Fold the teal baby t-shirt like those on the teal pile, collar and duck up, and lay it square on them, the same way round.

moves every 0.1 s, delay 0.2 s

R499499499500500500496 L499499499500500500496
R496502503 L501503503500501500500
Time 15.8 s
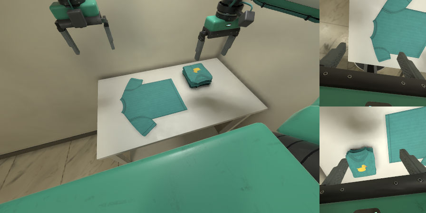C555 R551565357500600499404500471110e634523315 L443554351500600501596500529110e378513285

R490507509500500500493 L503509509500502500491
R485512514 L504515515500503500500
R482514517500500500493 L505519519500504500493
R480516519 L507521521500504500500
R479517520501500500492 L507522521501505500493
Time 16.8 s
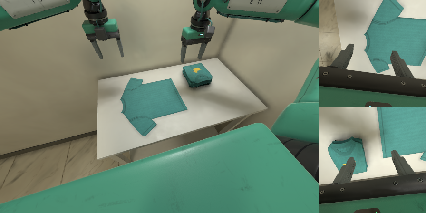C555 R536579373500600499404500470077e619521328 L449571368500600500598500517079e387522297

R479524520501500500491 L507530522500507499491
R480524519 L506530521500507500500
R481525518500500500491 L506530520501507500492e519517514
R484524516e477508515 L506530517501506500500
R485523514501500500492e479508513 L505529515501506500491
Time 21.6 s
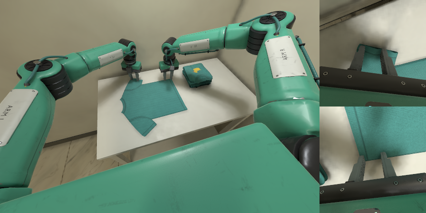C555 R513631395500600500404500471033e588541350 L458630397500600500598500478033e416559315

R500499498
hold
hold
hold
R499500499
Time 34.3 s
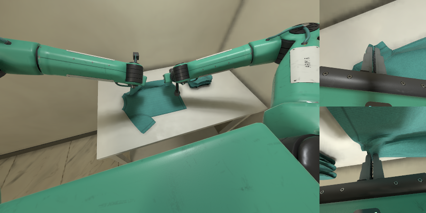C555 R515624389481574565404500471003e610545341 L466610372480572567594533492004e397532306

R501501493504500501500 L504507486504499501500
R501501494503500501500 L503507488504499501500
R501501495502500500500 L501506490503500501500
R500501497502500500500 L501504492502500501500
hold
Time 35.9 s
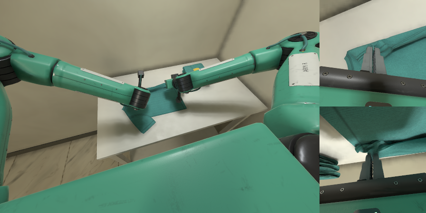C555 R516626384478566572404500470003e613550340 L469618361477561576592538497004e402537309

R500501496501500500500 L501507491502500501500
R500501496 L501507492
R501501497 L501506493501500500500
R501500497 L501505494
R500500497 L500504496
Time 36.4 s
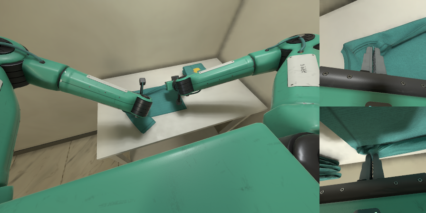C555 R517627382478565573404500471003e613551339 L470622357477559577592539498004e404541311

L500502497
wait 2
L499499499
hold
R500499499500500500510 L499499499500500500510
R500499499500500501508 L499499499500500500509
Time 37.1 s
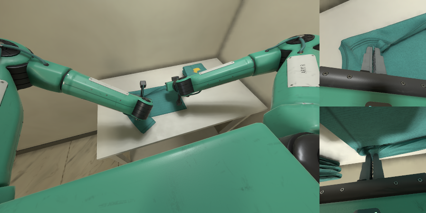C555 R517627381478565573404500471003e613552339 L471624355477559577592539498004e405543312

R501499499501500501515 L500499498501500500507
L500499497
R501499499500500500513 L500499497500500500511
R501498499
R501498499500500500507 L500499498500500500508
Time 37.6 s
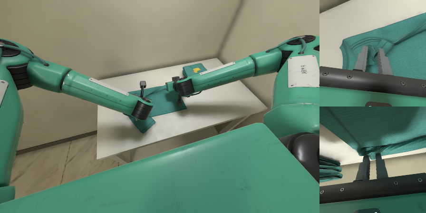C555 R517627381477564573404500471016e614552339 L471624355477558578592539498021e405543312

R501499498 L500499497
R501499498500500500507e498496501 L500499497500500500509
R502499498e499498500
R501498499500500500497e499498500 L500499498
R501498497 L500498496499499499500
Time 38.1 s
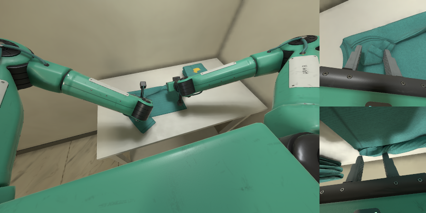C555 R518627381477564573404499471040e615552338 L471624354477559578592539498046e405543312

R501496495499500499500 L501496494
R501496493498500499500 L501495492498499498500
R501495492497500499500 L502495491497499498500
R502494492496500499500 L502494491497498497500
R502493491496500498500 L502493490496498496497
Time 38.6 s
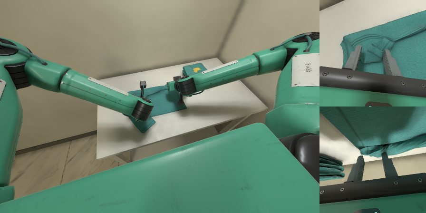C555 R519625379478566572404499471037e616549338 L472622352477561576593537498046e404542311

R502492489495500498500 L502492489495498495500
R502491488494500498500 L502491488494497494500
R503490487493500498500 L503489487493495493500
R504488485492500498500 L503488486492494492500
R504488484490500497500 L502488485491493491500
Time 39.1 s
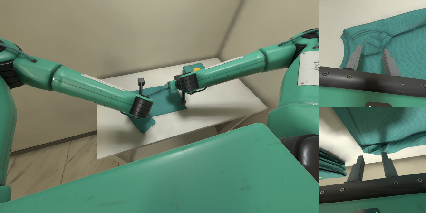C555 R521622374480573565404500471037e618545336 L473618347479570569596529499043e400540309

R504487483489500497500 L501487485490492490500
R503487484489500497500 L501488486489492491500
R503488484490500497500 L502489487490492491500
R504490485490500497500 L502490488491491492500
R504491485490500497497 L501492489491491492497
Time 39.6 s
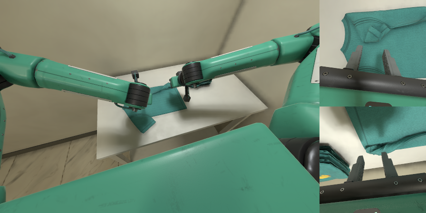C555 R523616367483584552404499471037e620539334 L474613340483582554599515508043e395539307

R503493487492500497497 L501494490492492493497
R502494488493500497500 L501495491493493494500
R501495490493500498500e498491500 L501495492493494495500
R501495491493500498500 L501496493494494496500
R501496491495500498500 L501497494495495497500
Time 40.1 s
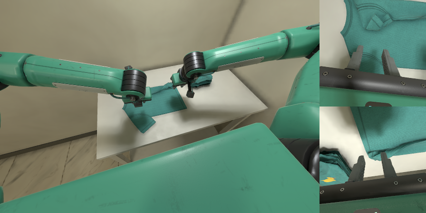C555 R525612360488592538404500471034e621535332 L475609335488591539598503521040e391541305

R501496493496500498500 L501497495496496497500
R501498495 L500498497498497498500
R500499498499500500500
hold
hold
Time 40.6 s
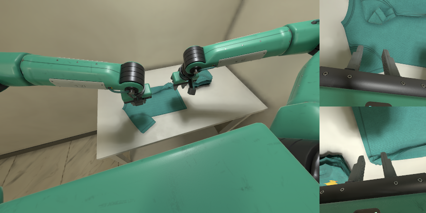C555 R526611357491595530404500470034e620533332 L476608333491595530596500529040e390542304

hold
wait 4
R496500506499500499497 L497500506498500500497
R493501514497501498496 L495501514496500499500
R489502521495501498500 L493501521495500498497
R488502525495500498497 L492502524495500498494
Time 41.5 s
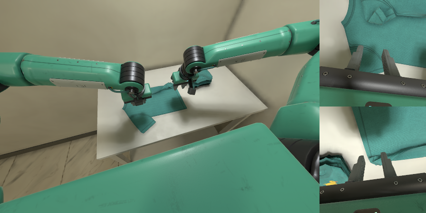C555 R525611358491595529404500471033e619533333 L476608334491595529596500529037e390542305

R487503527495500498500 L491502527495500498500
R487504529494500498500 L491503528494500498496
R485505531493500498500e474501516 L491505530493500498500
R484506531493500498497e472502516 L491507531493500498500
R484508530493500498500e470504516 L491509530494500498500
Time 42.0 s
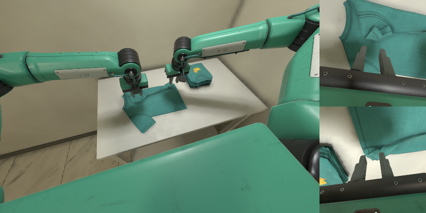C555 R519613372495598519404501471027e609533339 L472610347494598519596500529027e389545304

R486510527494500498500 L491511527494500498500
R488511522495500498500 L493513522495500498500
R490513517496500499500 L494513518496500498500
R492514512497500499500 L497515512496500499500
R495515508497500499500 L498515508497500499500
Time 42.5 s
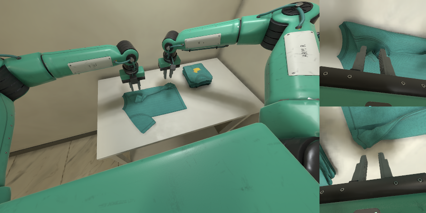C555 R512619387499600506404501471024e594536347 L467615362498600506596500529027e392551306

R497514504 L498515504498500499500
R499513501499500500500 L498514502
R499511500499500500500 L500512500499500500500
R500510499 L500510500
R501506497 L501506497
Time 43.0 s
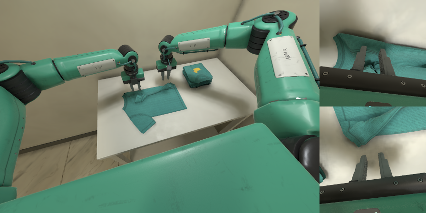C555 R509627391500600501404500471024e588541350 L466624367500600501596500529027e395557307

R502501494500500499500 L502502494
R503498492 L503499491500500500497
R503498491500500500500 L503499490
R504499491 L504499490
R505499490 L504499490
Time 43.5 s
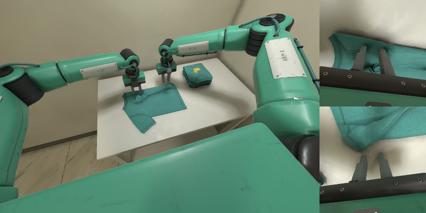C555 R510630389501600500404501471024e589542350 L467627365500600500596501529024e395558308

R505499489 L504499489
R505499488e505498498 L505499487
R505499488e504496498 L505500486500500500503
R506499488 L505500486500500499503
R506499487 L505500486
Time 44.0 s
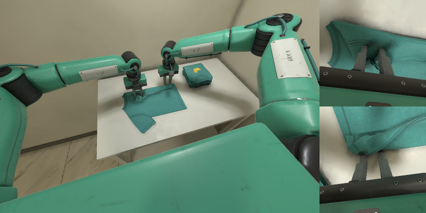C555 R513630384500600500404500471024e593541348 L470627359499600500596501529025e394558307

R506499486 L506499485500500500500
R506499486 L506499485
R506499487 L506500485
R506499486 L506500485
R507500486 L506500485500500500497
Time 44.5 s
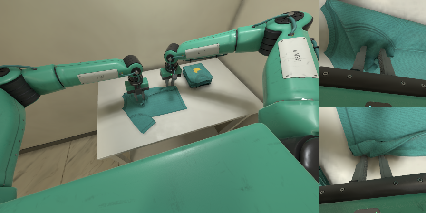C555 R516630378500600500404500471024e597540347 L473627353500600500596500529027e393558307

R507500486 L506499485500500500509
R506500486 L506499486
R506499487 L506499486
R506499488 L505500487
R506500488 L505500488
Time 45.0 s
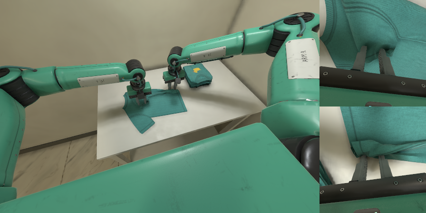C555 R519630372500600500404500471024e602540344 L476628346500600500596500529026e393559307

R505500488 L505500488
R505499490 L504499489
R504499491 L504499490
R503500492 L503499491
R503500493e501498499 L503500492
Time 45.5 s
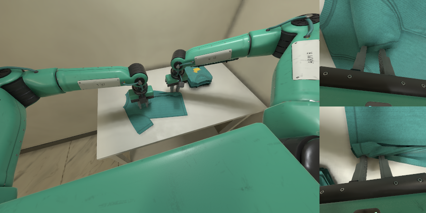C555 R523630366500600500404500471024e606540342 L479628340500600500596500529026e393559307

R502499495
hold
hold
hold
R499497500500503500500 L500498498501501500510
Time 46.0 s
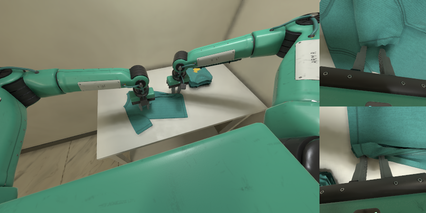C555 R524631364500600500404500471024e608539341 L480628337500600500596500529026e394559307

R499495502500505500500 L500496498501501500520
R499495503500506500500 L501495498
R500495503500507500500 L501495499501501499510
R500495503500508500500 L501495499
R499494503500508500500 L501495498501501500509e502495501
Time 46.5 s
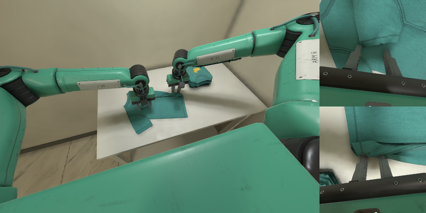C555 R524629365500600500402500478024e608539341 L481627337500600501596500528055e394558307

R499494502500509500500 L503495498502501500500
R500495502500509500500 L503495498502502500510
R501495502500510500500 L504495497502502500500
R500494501500511500500 L505494497502502500510
R500494500500513500500 L507494497502502500500
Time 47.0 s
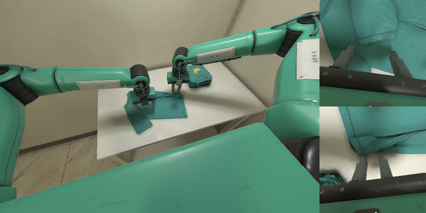C555 R524628367500600500400500494024e608539341 L482625337500600503597499525075e394557307

R501495499501514500494 L508494497502502501510
R502495499501515500500 L511495496503502501500
R502495498500516500490 L513496496503503500510
R501494498500517500500 L515497496504503500500
R501495497500518500496e500496499 L516497495504503500505
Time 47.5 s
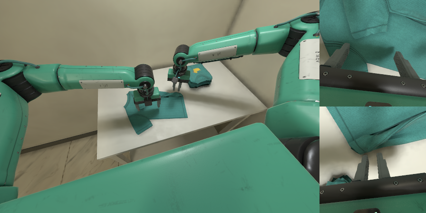C555 R525625367500600500402500519014e609538341 L487623335499600508598499522104e397555309

R502495496500518500500e501494498 L518498494504503501500
R502496496500518500500 L519499494504504501500
R502496496500519500500 L518500495504504500500
R502497495500520500490 L518501495504503500500
R502497495501520500500 L517502495504503500500
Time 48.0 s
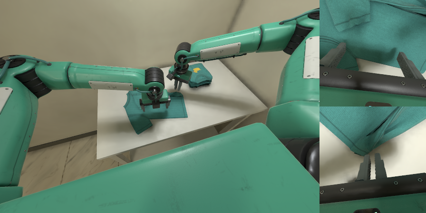C555 R526623366500600500414500550010e610536340 L496622333499599515599499515110e405554312

R502497495501519500500 L515502496503503501500
R502498495500518500500 L513503496503502501500
R502500495500518500500 L511503496503502500500
R502501495500517500500e502499499 L510504496502502500500
R501501495500517500500e499498500 L508504497502502500500
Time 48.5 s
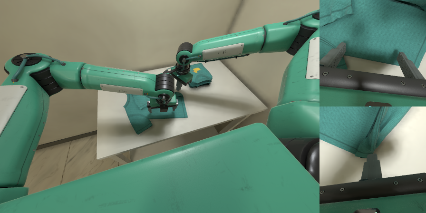C555 R527622364500600500437500577000e612536338 L505623332499598521599499511110e414554315

R501501495500516500500 L507504498
R501502495500516500500 L506505498502501500500
R502503496500515500500 L505505497502501501500
R502504496500515500500 L504504497
R501504495501515500500 L503503498501501500500
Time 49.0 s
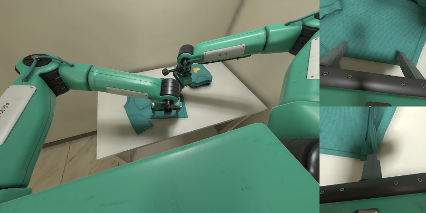C555 R529623362500600499463501593000e612535338 L509626331499597524600499508110e418555316

R501504495501515500500 L503503499501501500500
R501504495500514500500 L503503498501501500500
R501504495500513500500e498499501 L502503498
R501503497500508500500e498499501
R500500498500503500500 L500500499
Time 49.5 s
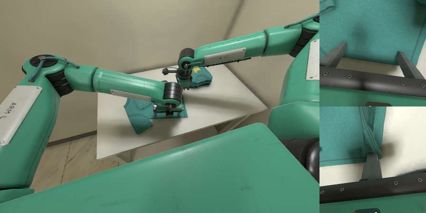C555 R530626360500600500489500599000e613537337 L511628330499597526600500506110e421556317

hold
hold
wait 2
L499500499
R499499499 L499501500
hold
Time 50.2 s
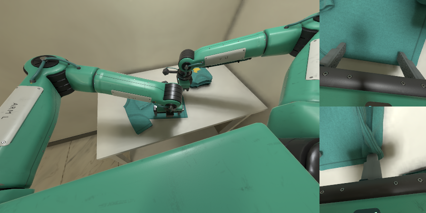C555 R530627360500600500494500600000e613536337 L511629330499597526600500506110e421556317

L500501500
L500501499
L500501499
L499501499
L499501499
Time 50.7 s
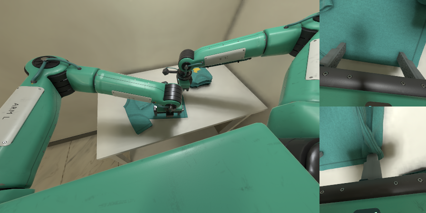C555 R530627360500600500494500600000e613536337 L511630331499597526600500506110e421557317

L499501499
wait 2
R499497500500500500515
R499495502501500500530
R498493503
R498493503
R497496504
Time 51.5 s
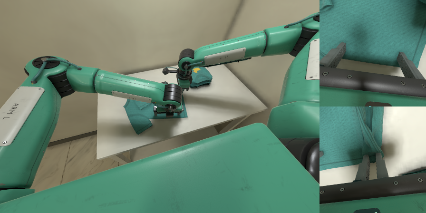C555 R530626360500600500494500600025e613536337 L511630331499597526600500506110e421557317

R497498504
R498500504
R498501503
R498503501
R499504500
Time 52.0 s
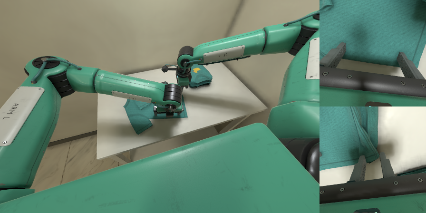C555 R529625363500600500494500600030e612536338 L511630331499597526600500506110e421557317

R500505499
R500505499
R499505499
R499504499
hold
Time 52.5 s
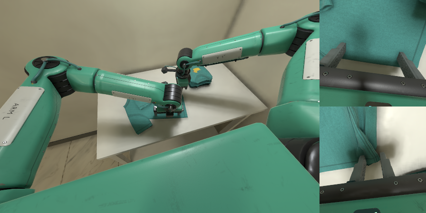C555 R528627363500600500494500600030e611537339 L511630331499597526600500506110e421557317

R500500499
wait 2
R499499498500500500494
R500499497499501500488
R500499496
R500499496500500500493
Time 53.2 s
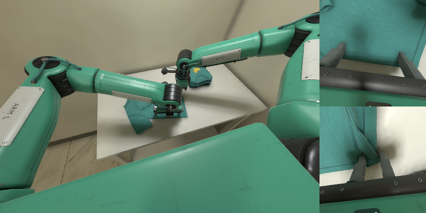C555 R528629363500600500494500600030e611537339 L511630331499597526600500506110e421557317

R499499496
R499499496500500500497
R499499496
R500499496500500500495
R500499496
